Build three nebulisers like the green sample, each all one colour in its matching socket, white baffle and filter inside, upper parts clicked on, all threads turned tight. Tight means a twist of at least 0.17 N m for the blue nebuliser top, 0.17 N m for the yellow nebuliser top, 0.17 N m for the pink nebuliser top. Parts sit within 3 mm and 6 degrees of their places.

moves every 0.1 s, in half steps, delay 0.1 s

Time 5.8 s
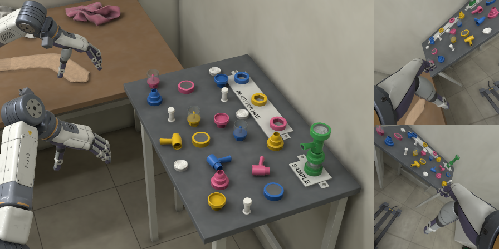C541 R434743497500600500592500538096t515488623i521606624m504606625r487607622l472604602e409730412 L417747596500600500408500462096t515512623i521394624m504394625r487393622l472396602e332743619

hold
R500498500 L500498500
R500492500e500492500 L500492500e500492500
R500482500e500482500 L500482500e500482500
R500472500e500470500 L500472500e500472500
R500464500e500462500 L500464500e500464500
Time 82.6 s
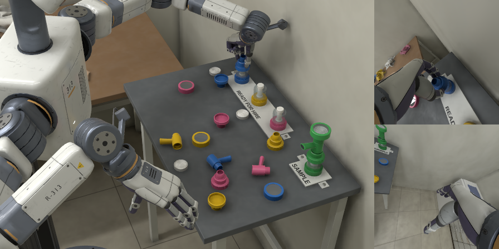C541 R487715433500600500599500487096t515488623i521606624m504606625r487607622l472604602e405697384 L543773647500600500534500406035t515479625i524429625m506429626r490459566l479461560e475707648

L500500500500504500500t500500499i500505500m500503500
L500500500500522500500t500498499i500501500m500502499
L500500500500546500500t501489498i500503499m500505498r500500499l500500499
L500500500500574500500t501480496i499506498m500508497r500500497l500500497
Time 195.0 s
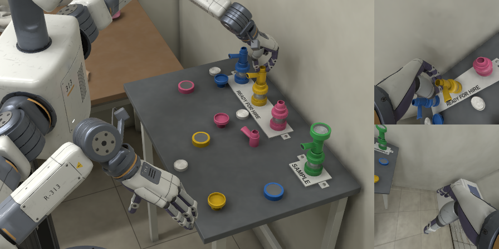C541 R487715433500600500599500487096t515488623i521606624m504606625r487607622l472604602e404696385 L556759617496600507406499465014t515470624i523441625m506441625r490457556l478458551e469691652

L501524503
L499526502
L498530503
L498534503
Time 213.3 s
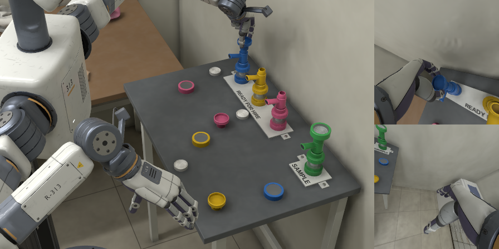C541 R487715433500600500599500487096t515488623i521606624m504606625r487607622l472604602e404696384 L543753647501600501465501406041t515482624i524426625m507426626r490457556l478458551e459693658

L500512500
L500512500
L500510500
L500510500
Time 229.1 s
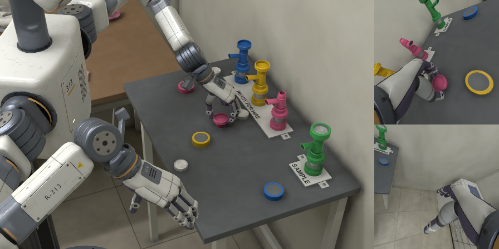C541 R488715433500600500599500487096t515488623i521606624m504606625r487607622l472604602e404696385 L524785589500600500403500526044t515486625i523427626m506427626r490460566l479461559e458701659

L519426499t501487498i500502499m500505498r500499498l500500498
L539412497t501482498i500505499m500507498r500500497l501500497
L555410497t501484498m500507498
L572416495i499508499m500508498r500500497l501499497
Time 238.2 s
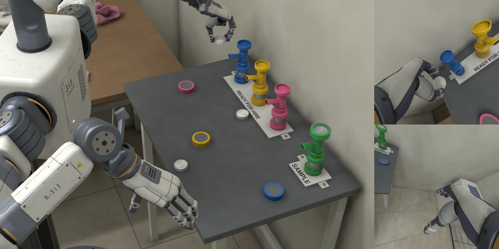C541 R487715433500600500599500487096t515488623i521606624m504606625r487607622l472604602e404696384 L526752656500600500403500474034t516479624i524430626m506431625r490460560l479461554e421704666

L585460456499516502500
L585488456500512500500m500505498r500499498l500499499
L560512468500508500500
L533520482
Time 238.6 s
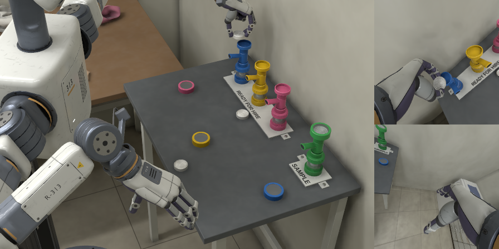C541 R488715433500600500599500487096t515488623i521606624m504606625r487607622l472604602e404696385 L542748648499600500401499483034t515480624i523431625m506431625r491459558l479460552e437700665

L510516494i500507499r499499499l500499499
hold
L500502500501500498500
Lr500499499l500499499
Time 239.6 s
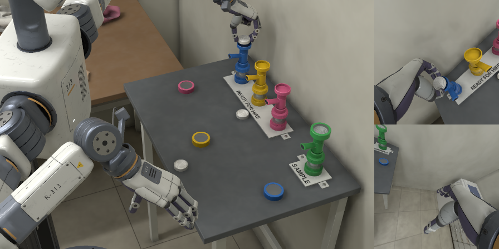C541 R487715433500600500599500487096t515488623i521606624m504606625r487607622l472604602e404696385 L543750647500600500401500483034t515480624i524431626m506431625r490458556l478458551e439700665

L504508500
L502512501
L499512502
L499510502
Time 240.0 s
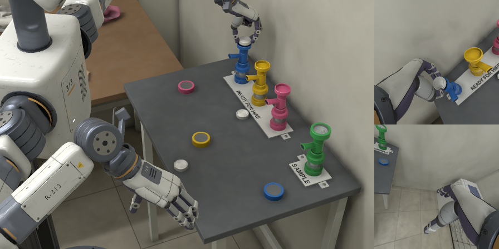C541 R487715433500600500599500487096t515488623i521606624m504606625r487607622l472604602e404696385 L544752647499600499401499483034t515480624i524431626m506431625r490458556l478458551e440700665

hold
hold
hold
hold
L498504499t501490498i499505498m500503499r500499500
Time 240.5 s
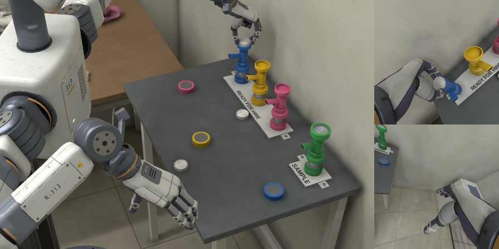C541 R487715433500600500599500487096t515488623i521606624m504606625r487607622l472604602e404696385 L544753647499600500401499483034t515480624i524431626m506431625r490458556l478458551e440700665

Lt500497500i500502500m500501500
L500504500t500501500i500499500m500499500r500501500
L500502500t500503500i500497500m500497500r500501500
L500488500t500505500i500495500m500495500
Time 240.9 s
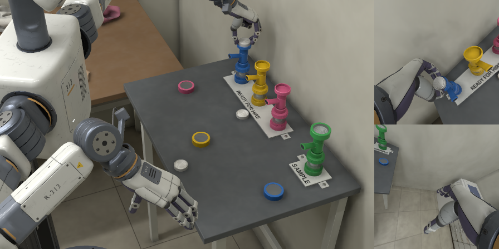C541 R487715433500600500599500487096t515488623i521606624m504606625r487607622l472604602e404696385 L544753647500600500401500483036t515481625i525430626m506430625r490458556l478458551e440700665

L498474499t500509500i500488500m500489501r500501504l500502504
L485476498t500505500i499491500l500501503
L467490493t500501500m500495501r500501507l501502506
L457500491i499499500m500499500l500501503
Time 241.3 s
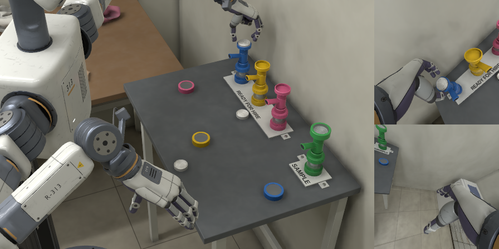C541 R488715433500600500599500487096t515488623i521606624m504606625r487607622l472604602e404696385 L543749647499600500401499483053t515488625i524420626m506421625r490459559l478460553e439700665

L458504492501500498500r500500504l500500503
L472514496i500501500r500500502l500500502
L489520499r500500502
L500518500
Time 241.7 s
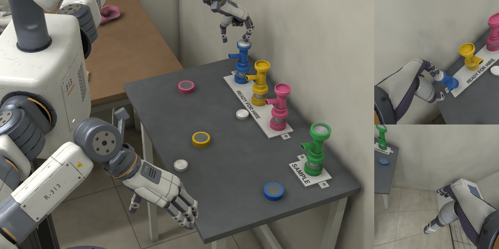C541 R487715433500600500599500487096t515488623i521606624m504606625r487607622l472604602e404696385 L535751646500600500401500483052t515487625i523419626m506420625r490460565l478460558e431701666

Ll501500501
hold
hold
L499496502t500499500i500501500
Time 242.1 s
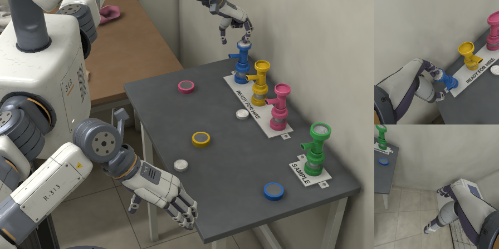C541 R487715433500600500599500487096t515488623i521606624m504606625r487607622l472604602e404696384 L535751645501600500401501483051t515487625i523420626m506420625r490460566l479460559e431701666

L499482497m501500501l500500501
L500464484499492502500
L498458464499480502500m500501500
L493482436499456502500
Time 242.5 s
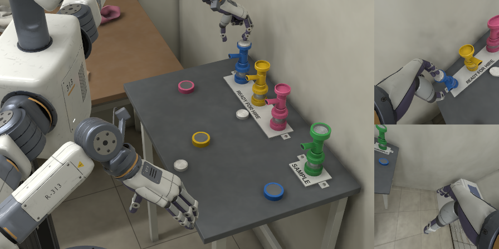C541 R487715433500600500599500487096t515488623i521606624m504606625r487607622l472604602e404696385 L535746643500600499403500477050t515486625i523421626m507420626r490460566l479460560e432701666

L490514416502434501500
L491542407502420501500
L494554406500414500500
Re500502500 L493562411500412500500e636488451
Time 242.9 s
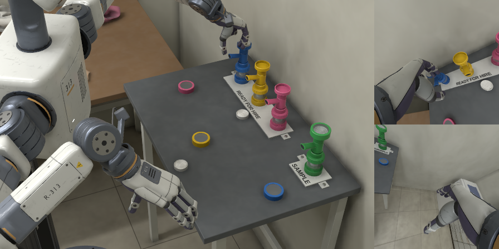C541 R487715433500600500599500487096t515488623i521606624m504606625r487607622l472604602e404696385 L533752626500600500425500434050t515486625i523421626m506421625r490460566l479460560e449699662

L493566411500410500500e646492434
L497566417502410501500e639504423
L502574420500410500500e630522411
L511580428500410500500
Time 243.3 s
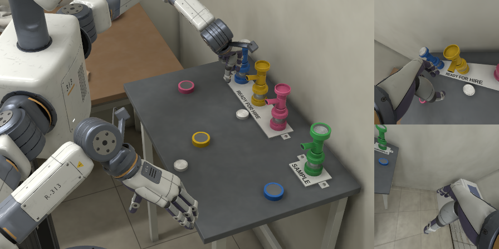C541 R487715433500600500599500487096t515488623i521606624m504606625r487607622l472604602e404696385 L532763611500600500470500405050t515486625i523421626m506421625r490460566l479460560e470698652

L522582441500414500500
L532584461499426502500
L539578481500444500500
L535560495500466500500
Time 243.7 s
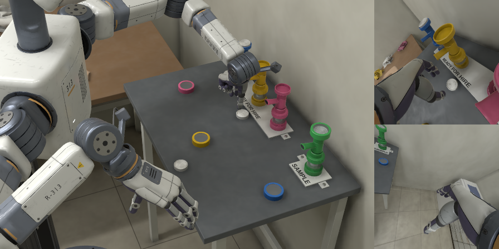C541 R488715433500600500599500487096t515488623i521606624m504606625r487607622l472604602e404696384 L537779600500600500524500403050t515486625i523421626m506421625r490460566l479460560e489707635

L524540502
L511518504
hold
hold
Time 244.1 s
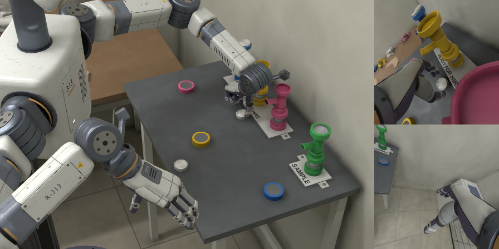C541 R487715433500600500599500487096t515488623i521606624m504606625r487607622l472604602e404696384 L541787600500600500534500406050t515486625i523421626m506421625r490460566l479460560e493713628

L500500500
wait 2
L500508500t500495500i500505500m500505500e501498498
L502516501e502500497
L502522501t500495500i500505500m500505500
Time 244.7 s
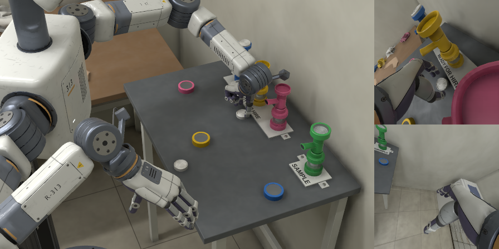C541 R487715433500600500599500487096t515488623i521606624m504606625r487607622l472604602e404696385 L541787600500600500533500406045t515484625i523423626m506423625r490460566l479460560e493712628

L500520500t500496500i500506500m500505500
L500512500t500496500i500506500m500505500
Lt499496500i500506500m500505500
L498492499t500499500i500501500m500501500
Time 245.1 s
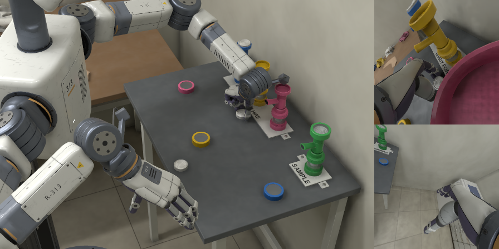C541 R487715433500600500599500487096t515488623i521606624m504606625r487607622l472604602e404696385 L541791601500600500534500406036t515480625i523430626m506429626r490460566l479460560e493714628

L495478497t500494499i500502499m500502499l500500499
L482458492500506500500t501489498i500504499m500504499r500500497l500500497
L468442491500512500500t501486497i499506498m500505498
L465426494500524500500t501488497r500500497
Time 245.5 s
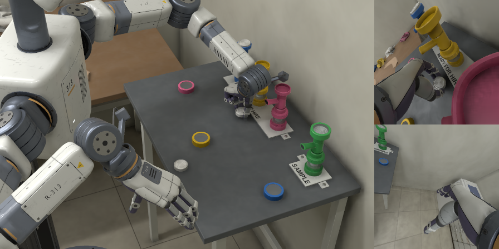C541 R488715433500600500599500487096t515488623i521606624m504606625r487607622l472604602e404697385 L540787600500600500532500405034t515479625i524430625m506429625r490460565l479460559e493712629

L472416500500532500500t501487498i499508499m500507498r500500497l501499498e476454537
L488410509500536500500i499508499l501499498e475446536
Re497496501 L502410517500538500500t501487498r500500497l501499498e475434532
L514412524499538502500r500500497l500500498e474440529
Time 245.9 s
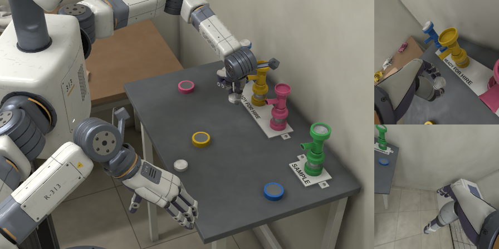C541 R487715433500600500599500487096t515488623i521606624m504606625r487607622l472604602e404696385 L534771600501600500513500401033t515479625i524431626m506430625r490460561l479460556e488704636

Re503504499 L522418531499538502500e470452529
L530420536500538500500r500499497l500500498e467464530
L536428537502538501500e469470526
L549440539502536501500
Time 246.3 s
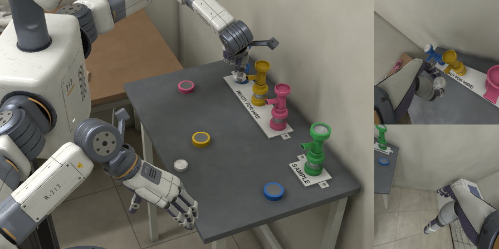C541 R487715433500600500599500487096t515488623i521606624m504606625r487607622l472604602e404697385 L538754605500600499487499401033t515479625i524431626m506430625r491460558l479460553e482694642

L560460544500536500500t502486497r499499499l500499499
L566488542501532498500
L563514538501524498500
L546530524500514500500r500498499l500500499
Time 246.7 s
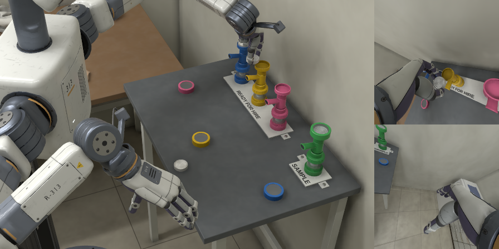C541 R487715433500600500599500487096t515488623i521606624m504606625r487607622l472604602e404696384 L549745613500600500463500407033t515479625i524431626m506430625r490458556l478459552e478691646

L530528512
L512516502
L502506501501500498500
hold
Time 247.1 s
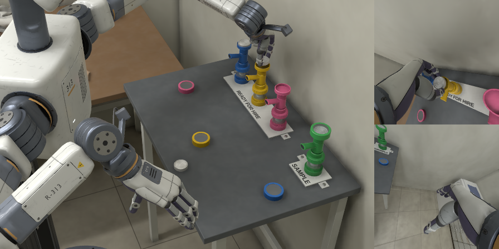C541 R488715433500600500599500487096t515488623i521606624m504606625r487607622l472604602e404696385 L556750617499600500458499409033t516479625i524431626m506430625r490457556l478459551e479692645

hold
hold
hold
hold
hold
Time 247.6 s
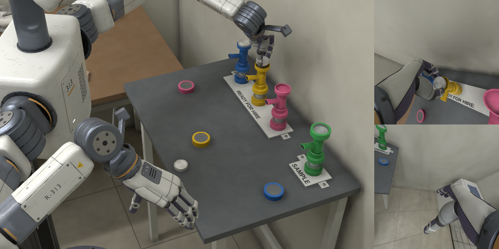C541 R487715433500600500599500487096t515488623i521606624m504606625r487607622l472604602e404696385 L556750617500600500458500409033t516479625i524431626m506430625r490457556l478459551e479693645

L500502500
L502502501
L504506500
L503508499
L500510500
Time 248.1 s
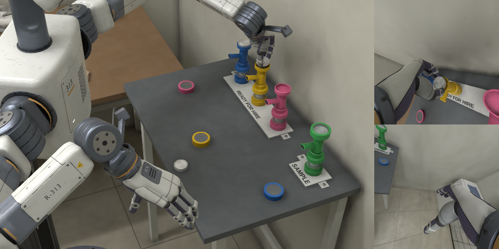C541 R487715433500600500599500487096t515488623i521606624m504606625r487607622l472604602e404696385 L556751617500600500458500409033t516479625i524431626m506430625r490457556l478459551e480693645

L499510502
L499510502
hold
hold
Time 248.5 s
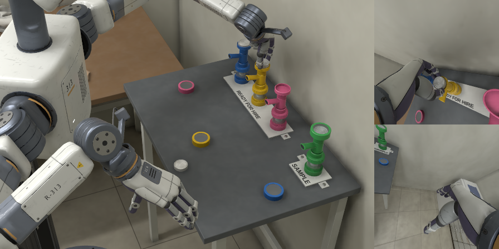C541 R487715433500600500599500487096t515488623i521606624m504606625r487607622l472604602e404696385 L556752617500600500458500409033t516479625i524431626m506430625r490457556l478459551e479693645

hold
Lt501493499i500504499m500503499
L500504500t499500500i500501500m500501500
Lt500502500i500498500m500498500
L500500500t500504500i500495500m500495500
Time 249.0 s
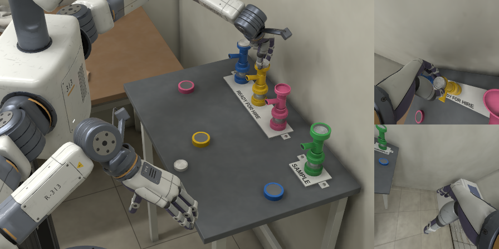C541 R487715433500600500599500487096t515488623i521606624m504606625r487607622l472604602e404696385 L556753617500600500458500409036t515481625i524430626m506430625r490457556l478459551e479694645

L501488498t500509499i500488499m500489500r500501502l500501501
L499474497t500507499m500488500r500504504l501503503
L495478485t500504500i500494500m500493500r500501505l501502505
L486490471t499500500m500499500r500501503e506492494
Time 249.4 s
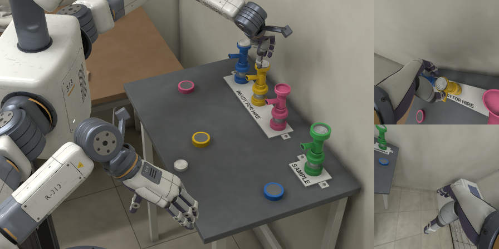C541 R488715433500600500599500487096t515488623i521606624m504606625r487607622l472604602e404696385 L556750617500600500458500409054t515488624i524419625m506419625r490459558l478461553e479693645

L482502462t500499500i500501500r500499505e510494490
L482506462t500499500l500499503e510496490
L489514475m500501500l500500504e505500496
L494518490r500500502l500500502
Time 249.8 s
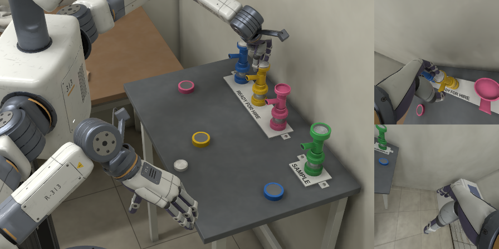C541 R487715433500600500599500487096t515488623i521606624m504606625r487607622l472604602e404696385 L552750609500600500458500409052t515487624i524420625m506419625r490459564l478461558e481692643

L500516500l500500501
Lr500501501l501500501
Lr500501501
Lm500499501
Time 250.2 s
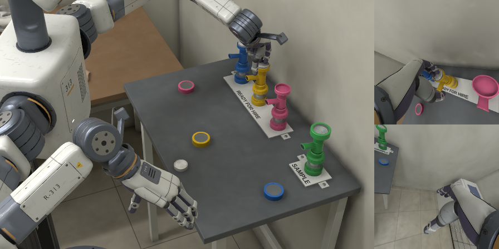C541 R487715433500600500599500487096t515488623i521606624m504606625r487607622l472604602e404696384 L552751609501600501458501409052t515487624i524420625m506420625r490459566l479461560e481692643

hold
L499508502
hold
L499502502t500504500i500494500m501494501
L502490501m501493501
L495476493497504501500i500494500m501493501
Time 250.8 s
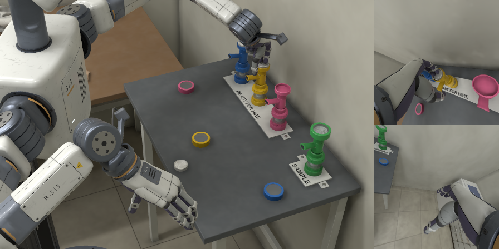C541 R487715433500600500599500487096t515488623i521606624m504606625r487607622l472604602e404696385 L552751609500600501458501409056t515489624i524417625m506418625r490460566l479461560e481692643

L481466477498508499500i500499500m500497500
L459476458500524500500i500501500m499501500
L443500438500548500500m499503499
L435522428499570502500
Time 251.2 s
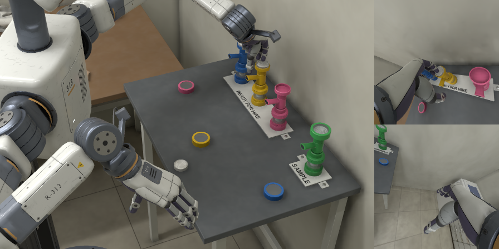C541 R487715433500600500599500487096t515488623i521606624m504606625r487607622l472604602e404696385 L546747602500600500443500418061t515491624i524415625m506414625r490460566l479461560e478691645

L433536427499580502500m500501500e461508533
L437540429500584500500
L436540427500586500500
L436538427499588502500
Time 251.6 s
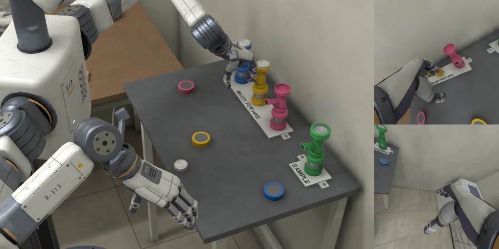C541 R487715433500600500599500487096t515488623i521606624m504606625r487607622l472604602e405697384 L534753589500600500411500454061t515491624i524415625m506415625r490460566l479461560e473693650

L435538428499588502500
L435540428497588501500e471514518
L437540429498588499500e480510511
L438540428498588499500e490508506
